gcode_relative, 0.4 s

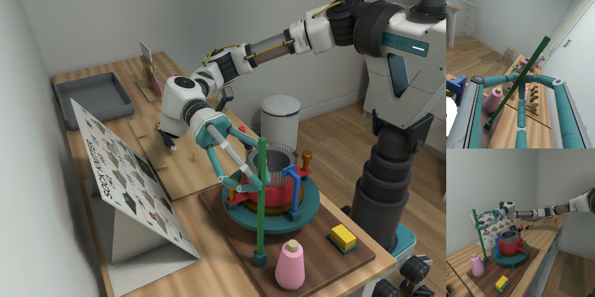R 588 94 247, -1 98 -18, 100 1 -1, 4, tips 0 -11 199, 4 5 197, -4 5 197. Base. Camera 863 452 648, -41 -70 -58, -85 53 -5

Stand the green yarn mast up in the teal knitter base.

G91 G1 X0.2 Y0.0 Z-16.7 A0.0 B0.0 C0.0 S24.6
